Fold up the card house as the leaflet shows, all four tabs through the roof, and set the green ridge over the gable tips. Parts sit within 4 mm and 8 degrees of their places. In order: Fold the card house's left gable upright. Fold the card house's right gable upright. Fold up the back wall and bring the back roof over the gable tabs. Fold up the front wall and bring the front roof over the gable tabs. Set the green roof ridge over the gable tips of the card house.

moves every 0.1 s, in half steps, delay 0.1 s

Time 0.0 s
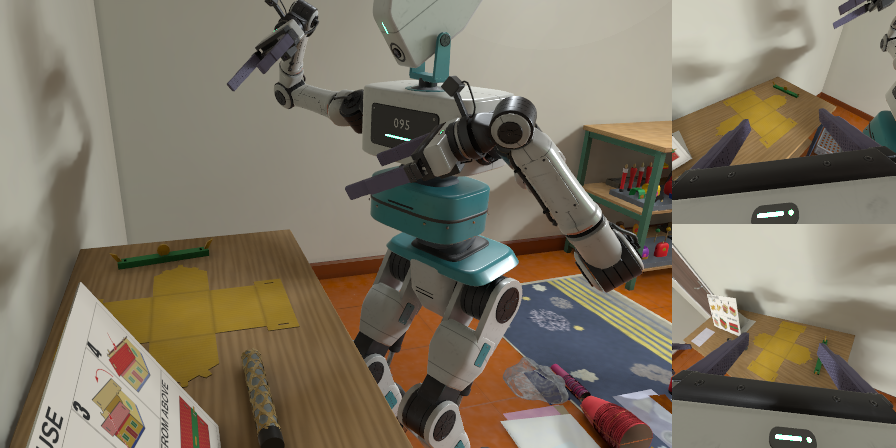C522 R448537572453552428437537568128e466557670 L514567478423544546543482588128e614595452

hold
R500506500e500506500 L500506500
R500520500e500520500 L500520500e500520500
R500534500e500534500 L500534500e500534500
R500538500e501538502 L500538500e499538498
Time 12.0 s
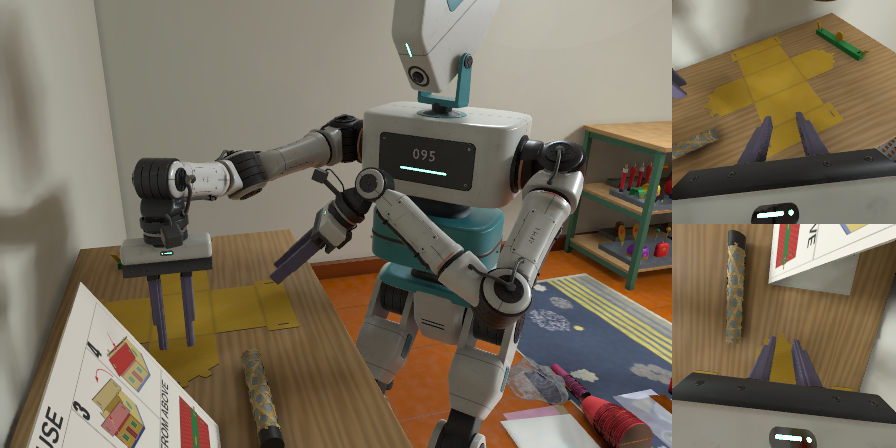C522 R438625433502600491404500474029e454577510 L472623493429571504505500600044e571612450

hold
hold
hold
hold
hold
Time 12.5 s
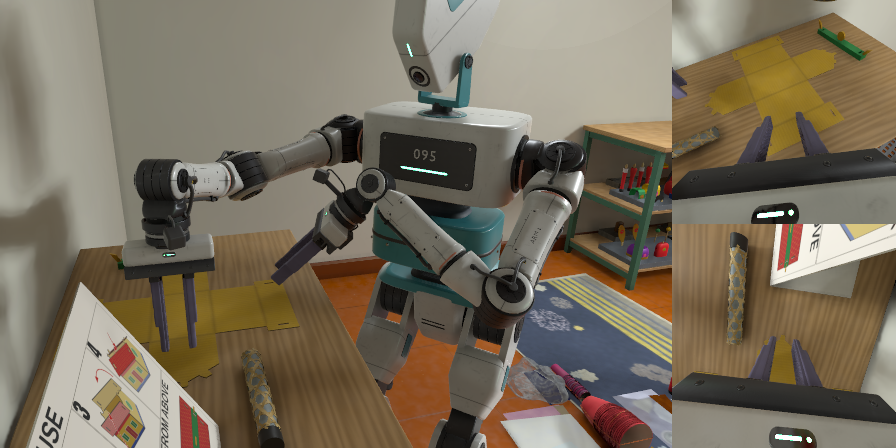C522 R439625432502600491404500473029e454577509 L472623492429571503504500600044e572612450

Re495492506
Re492484506
Re490476510
Re490474507
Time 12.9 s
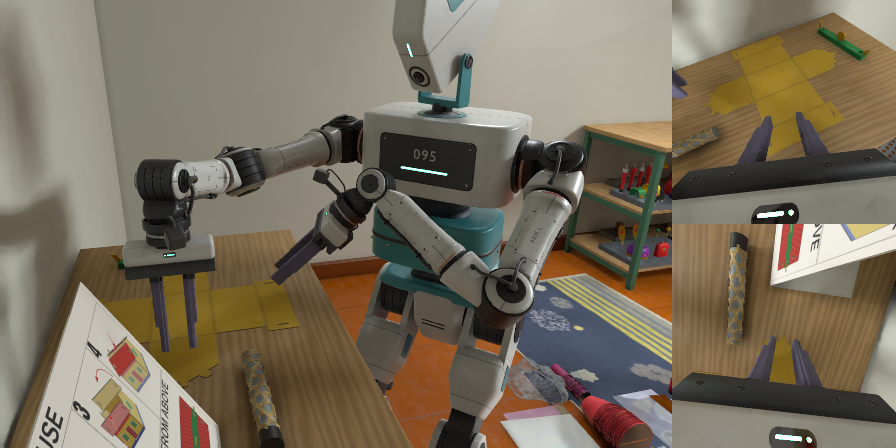C522 R439625432502600491404500473029e453574510 L472623492429571503504500600044e572612450

Re492474506
Re495474506 Le502496499
Re495472506 Le500498497
Re496474508
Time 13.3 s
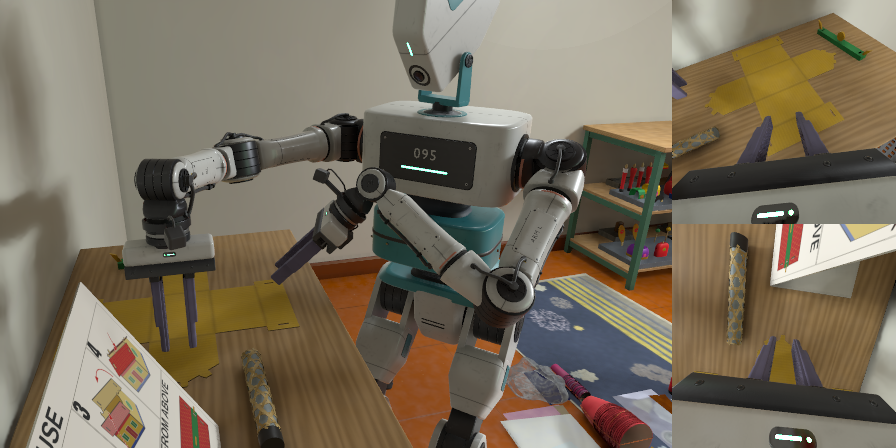C522 R439625432502600491404500473029e452569511 L472623492429571503504500600044e572611450

Re500470503
Re501474502
hold
hold
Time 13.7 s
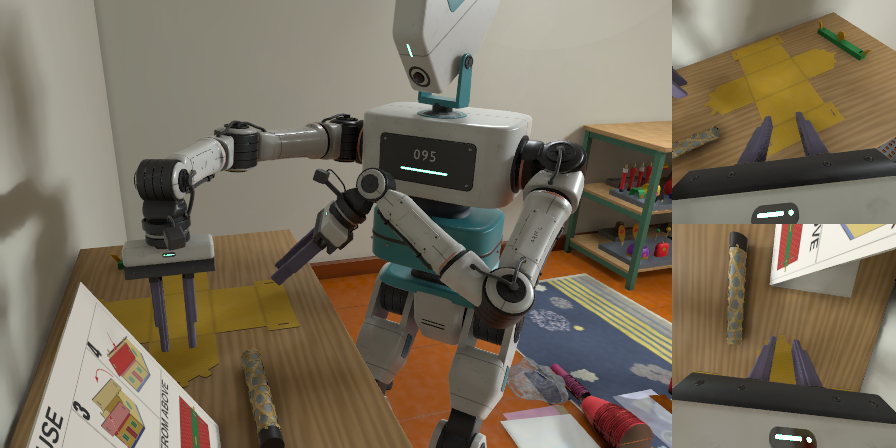C522 R439625432502600491404500473029e451563512 L472623492429571503504500600044e572612449

hold
hold
R500512500 L500510500
R500524500 L500524500
R500544500503500500500 L502544499
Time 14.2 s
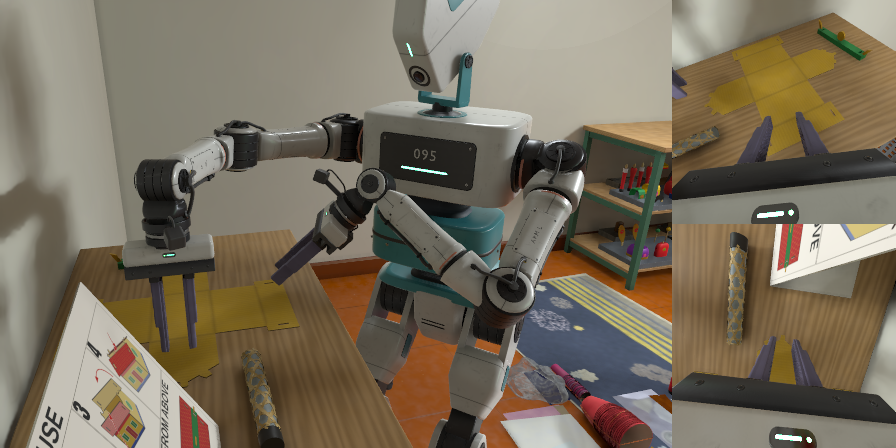C522 R439626432503600491404500473029e451564512 L472624492429571503504500600044e572612450

R500556500 L502556499
R500550497 L502548499
R499530498 L500530500
R500514500 L500516500
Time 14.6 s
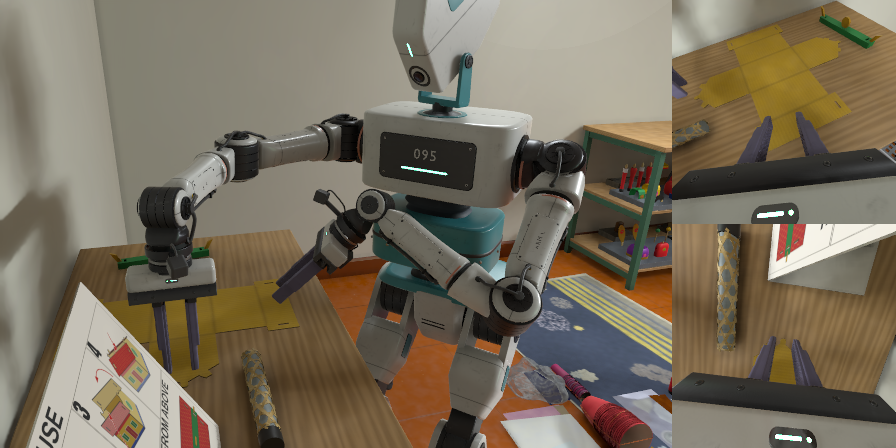C522 R439637432502600492404500473029e452569511 L472634492429571503504500600044e576617451

hold
hold
hold
R500508500503500500492 L500506500
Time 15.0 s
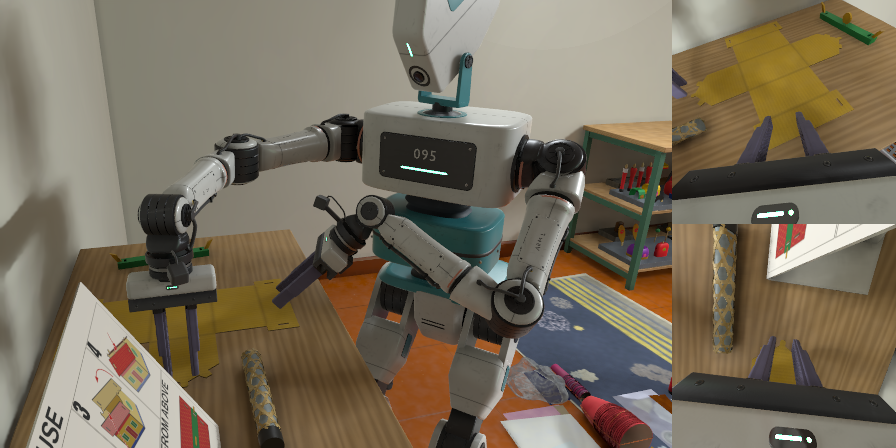C522 R439638432502600492404500473029e452569511 L472636492429571503504500600044e577617451

R500518500504500502490 L500516500
R500524500506500501500 L502524499
R500526500506500501500 L502526499
R500522500504500502495 L500520500
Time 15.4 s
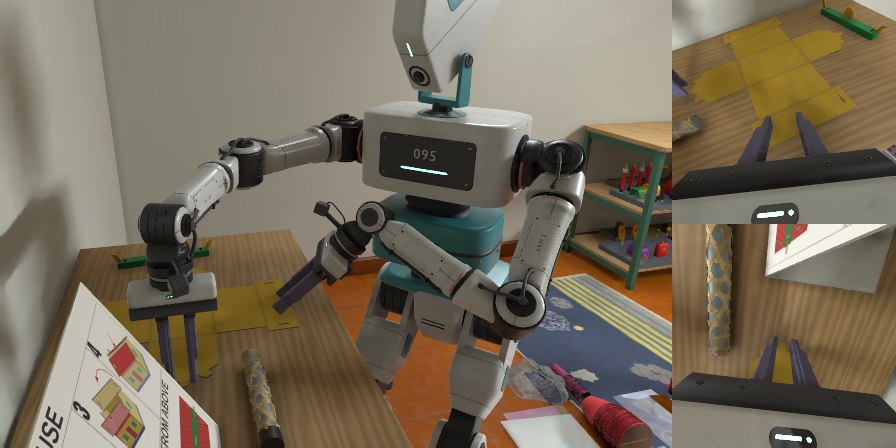C522 R439642432502600495404501473019e454571509 L472640492429571503504500600044e579619451

R500514500 L498512501
R500508500 L500508500
R500506500 L500506500
L500504500
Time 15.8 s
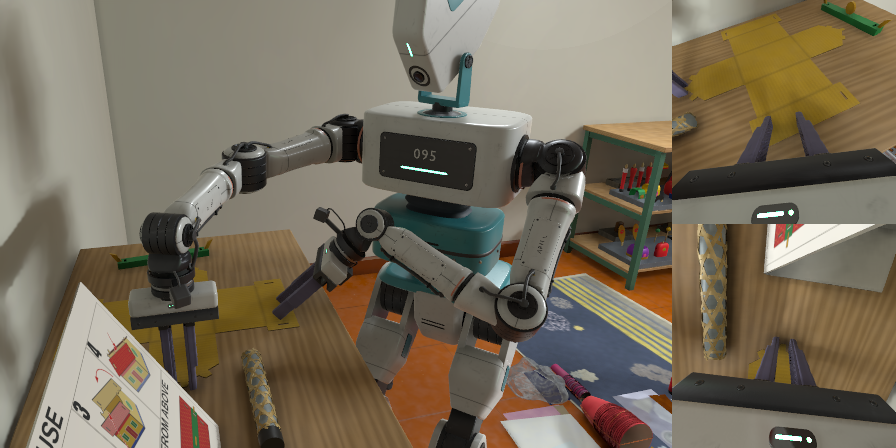C522 R439645432501600496404500473018e456573507 L472642492429570503504500600044e580620452

hold
hold
R500504500500500500491
hold
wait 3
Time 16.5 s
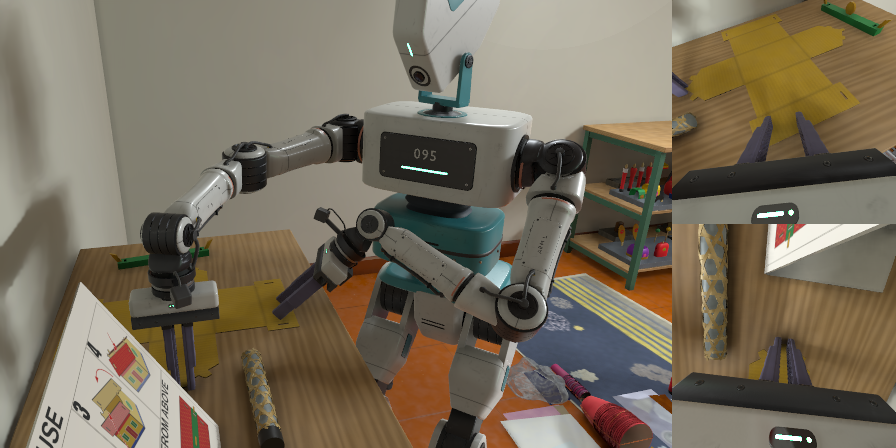C522 R439645432501600497404500473011e456573507 L472643492429570503504500600044e580620452

R499504498500500500497
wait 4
R499498498497500500500
R497490500
R498474501494500499500
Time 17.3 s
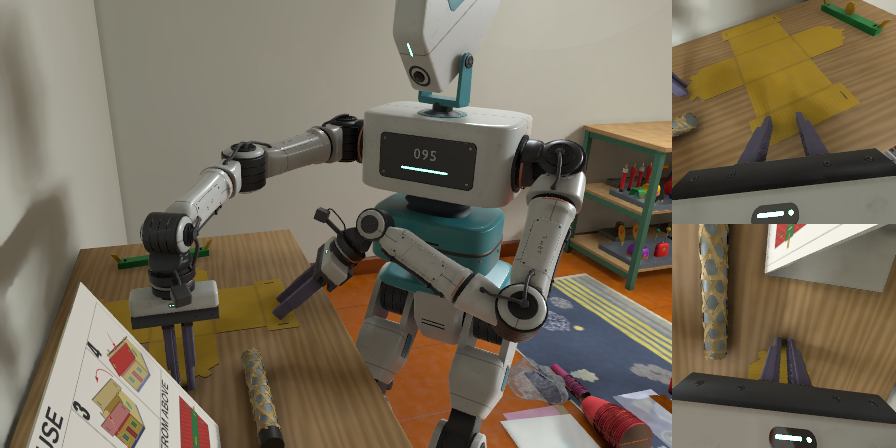C522 R439644432501600496404500473011e455572508 L472643492429570503504500600044e580620452

R500460503492500499500
R497454507490500497500
R495452511492500496500
R495444518490500497500
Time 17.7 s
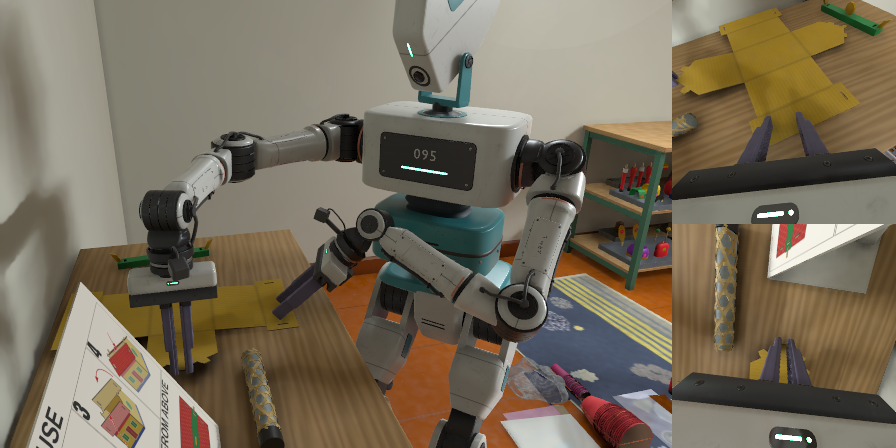C522 R439635433503599489404500473011e448568515 L472642492429570503504500600044e580620452

R494436526488500496500 L502504499
R489436537487500495500e456472565
R488440542487500495500e459474570
R485444552487500495500
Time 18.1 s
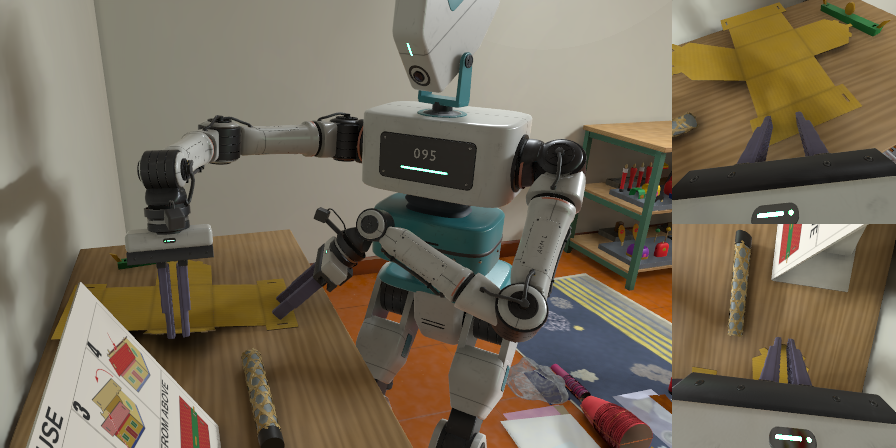C522 R437622439505598479404499473011e440563526 L472642492429570503504500600044e580620452

R483450559487500495500
R482458561487500495500
R482466564488500494500
R481476570488500494500
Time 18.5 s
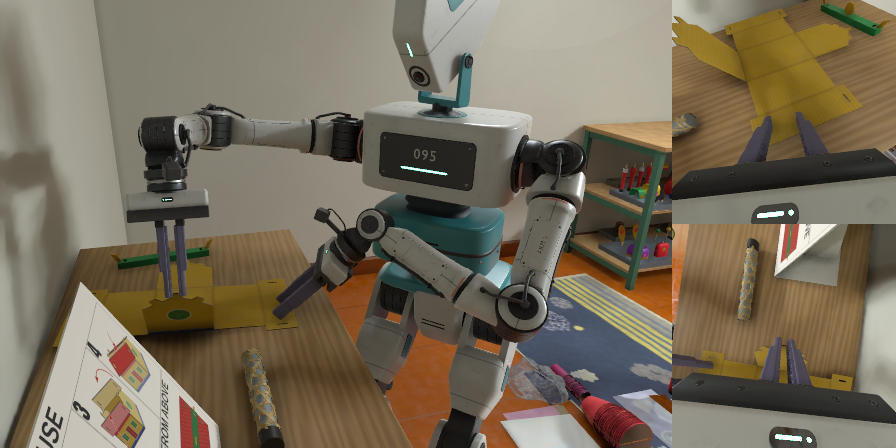C522 R434612452508594468404499473011e432561545 L472643492429570503504500600044e580620452

R480484575487498495500
R480494575488498496500
R479502571488500496500
R481512570488500494500
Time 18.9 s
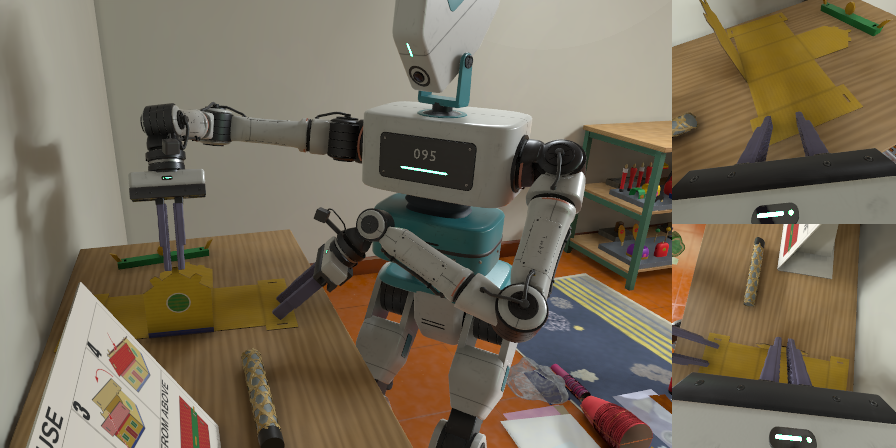C522 R429609468511590458404499473011e429564567 L472643492429570503504500600044e580620452

R481522570488500494500
R479536568487500495500
R480546565487500495500
R478558559489500495500
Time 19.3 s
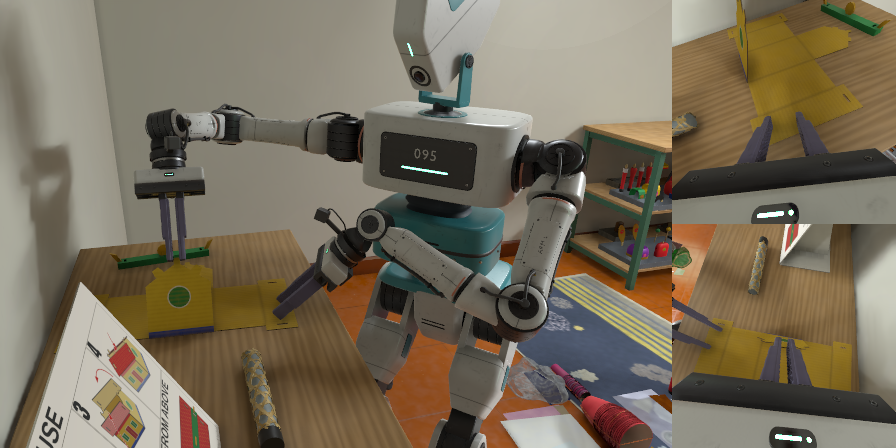C522 R425612484514584447404500473011e432568589 L472642492429570503504500600044e580620452

R481562550488500496500
R488564545488500496500
R489566540487500495500
R492564530487500495500
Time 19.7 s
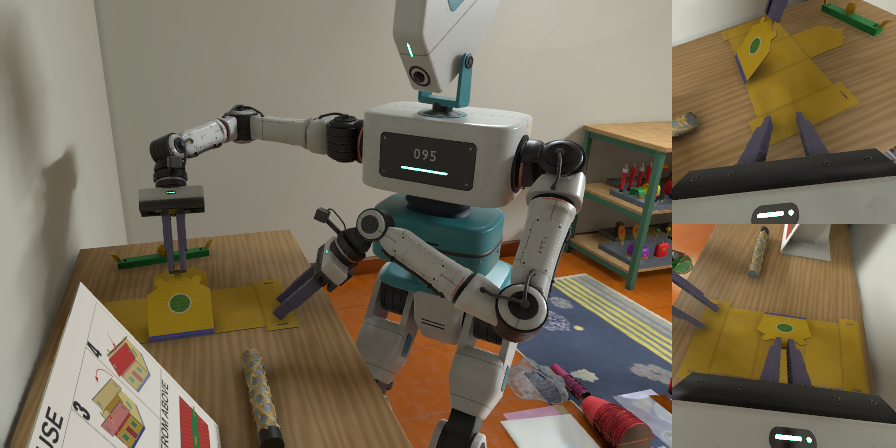C522 R421625495516578439404500473011e439570604 L472642492429570503504500600044e580620452

R495558521489500498500
R496548512492500499500
R499540508493500497500
R499530506496500498500
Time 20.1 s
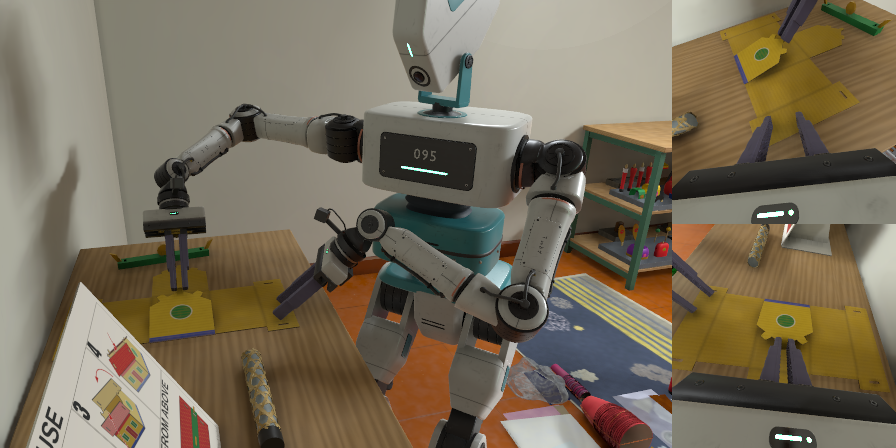C522 R420637500518572433404499473011e442570609 L472643492429570503504500600044e580620452

R500518503499500498500
R500510500
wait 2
R500506500 L498500501
R502500499 L498496501
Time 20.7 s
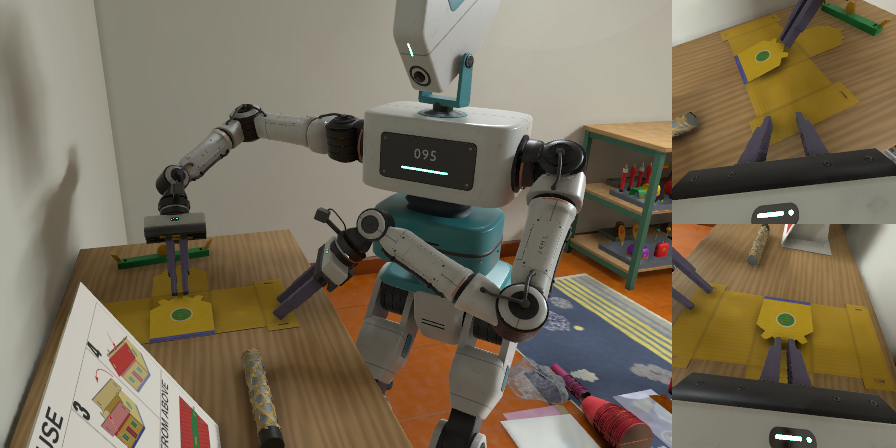C522 R420639500518570431404499474011e442570609 L472643492429570503504500600044e580620452

R505492497506498501500 L500490500
R511482495506498501500 L503486500
R523482494503500500500 L504488499
R533492494 L506494498
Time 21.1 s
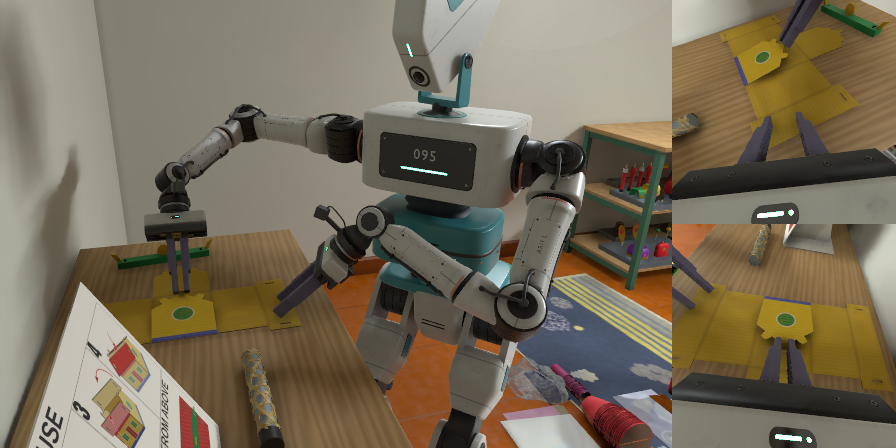C522 R421637499519572433404500473011e442570609 L473641492429571503504500600044e579620451

R540498494 L508498497
R541498493e504502509 L510500498
R543498495e504504509 L512500499
R544500493e504500509 L509500499
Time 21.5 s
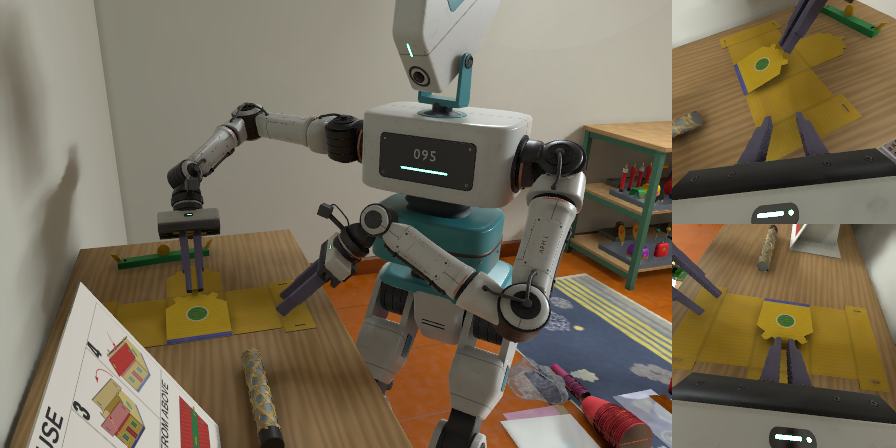C522 R430636498518572433404500473011e444570611 L474640491429571503504500600044e581620451

R547500494e503500505 L509502499
R547500494 L510502498
R545500495 L510502498
R545500495 L510500498
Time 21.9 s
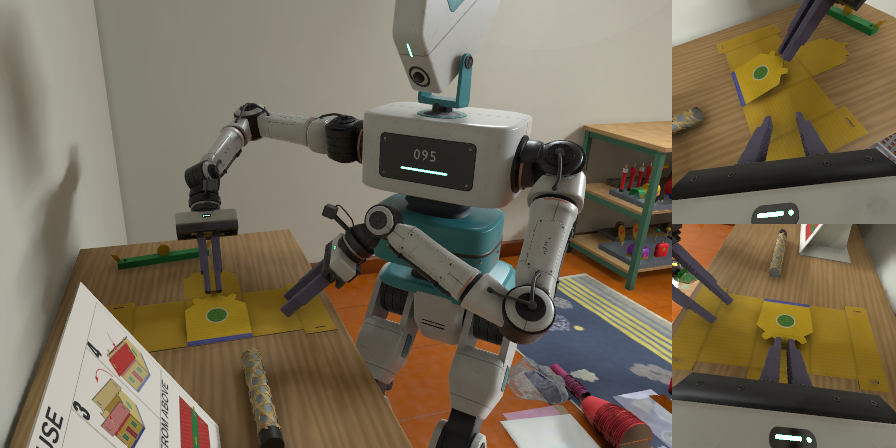C522 R440636497518572433404500473011e445570613 L477640491429571503504500600044e583620450

R544500493 L512502499
R544500493 L510502500
R544500493 L509502499
R544500493 L510500498
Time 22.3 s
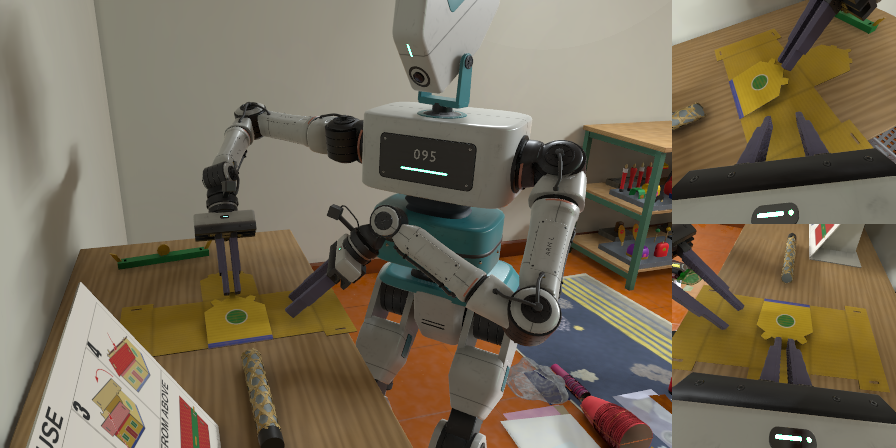C522 R450636495518572433404500473011e445569613 L479641491429571503504500600044e585620449

R535500495 L508500497
R522500497 L504500499
R510500500
R504500499
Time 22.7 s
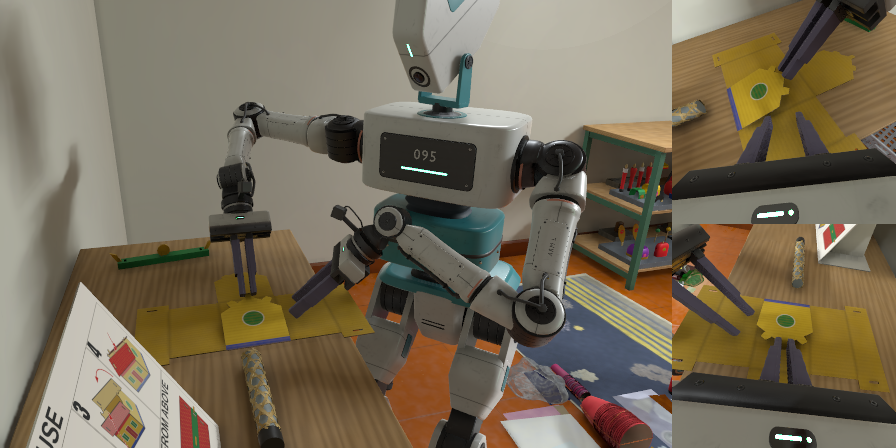C522 R457636494518572433404500473011e444569612 L481641490429571503504500600044e586621449

hold
hold
R500502500 L502502499
R500504500 L502504499
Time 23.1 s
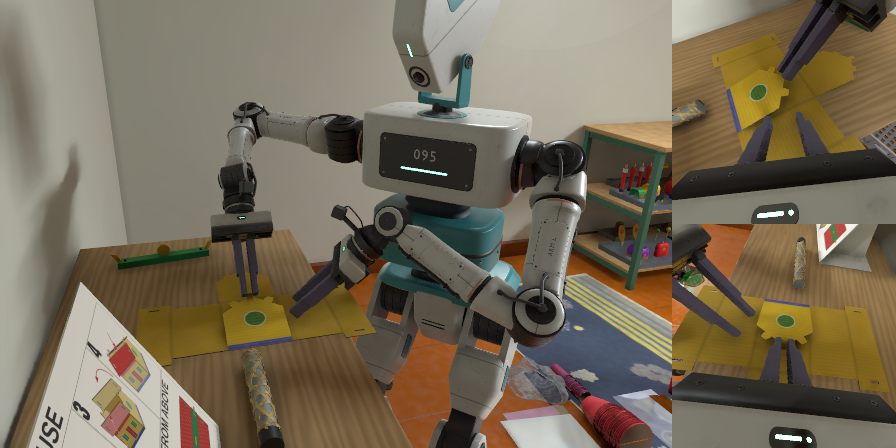C522 R458636494518572433404500473011e444569612 L481641490429571503504500600044e586621449

R500508500 L502506499500498500500
R500510500499498498500 L500506497
R500514500497498500500 L499506498
R499514498497500500500 L500508500
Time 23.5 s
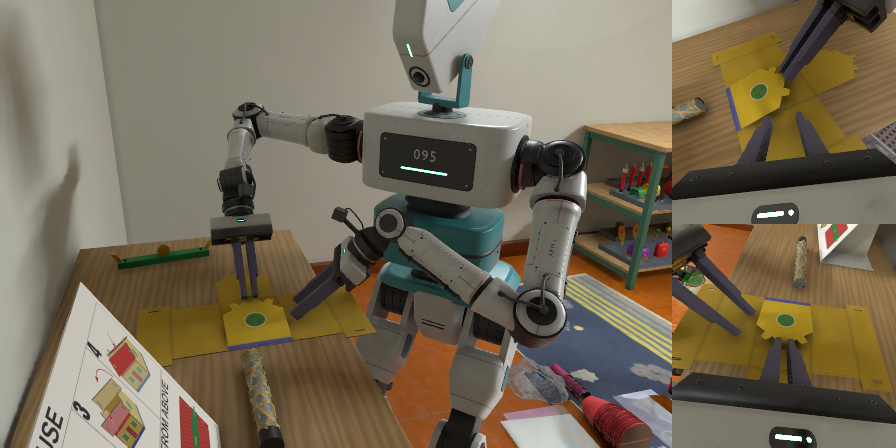C522 R458638494519571433404500472011e444569612 L481642490429571502503500600044e587621449

R497512500 L500506500
R498508501 L500504500
R498510501500498500500
hold
